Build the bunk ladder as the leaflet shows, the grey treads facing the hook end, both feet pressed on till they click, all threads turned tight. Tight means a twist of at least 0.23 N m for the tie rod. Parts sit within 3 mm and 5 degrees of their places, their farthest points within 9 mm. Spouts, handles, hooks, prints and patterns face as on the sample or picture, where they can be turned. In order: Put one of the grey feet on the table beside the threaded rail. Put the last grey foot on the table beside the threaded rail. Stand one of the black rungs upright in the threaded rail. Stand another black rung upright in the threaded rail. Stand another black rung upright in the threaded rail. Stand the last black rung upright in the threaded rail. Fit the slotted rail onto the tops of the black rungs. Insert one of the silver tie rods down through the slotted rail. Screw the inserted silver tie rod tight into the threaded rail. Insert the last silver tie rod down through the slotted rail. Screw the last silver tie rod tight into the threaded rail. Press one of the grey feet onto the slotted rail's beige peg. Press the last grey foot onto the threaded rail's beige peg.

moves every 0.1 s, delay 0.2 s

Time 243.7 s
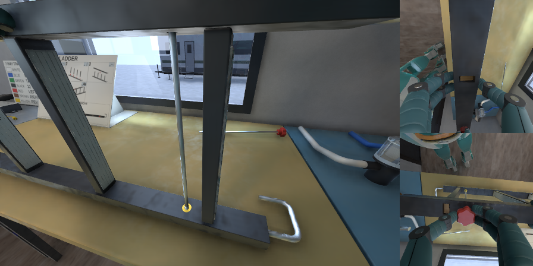C531 R495485287500600500405500530025t500477645i512518646m488519647e569421290 L453494296525597505523489597036t500526645i512473646m488473646e384464251 E490530

R501500499500554499500
R501500499500554500500e496485489
R501500499500554500500
R501500498499554500500e496483487
R500500498499554500500
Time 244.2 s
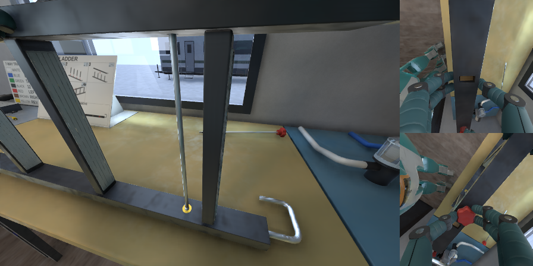C531 R495485287500600501475499597025t500477645i512518646m488519647e568414284 L453494296525597505523489597036t500526645i512473646m488473646e384464250 E490530

R500500499500554500500
R500500499500554500500e493485486
R500500498499554500500
R500500498499551500500t500508498i500494498m500491497
R499500499500532499500t500503499i500498499m500497499e494490490
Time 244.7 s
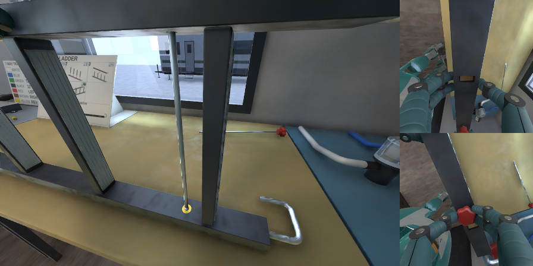C531 R495484287500600500570500572025t500477645i512518646m488519647e566405277 L453493296525597505524489597036t500526645i512473646m488473646e384464251 E490530

R499500499t500499500i500501500m500501500
Rt500498500i500502500m500502500
Rt500496500i500503500m500503500
Rt500495500i500504500m500504500
Rt500493500i500512500m500511499
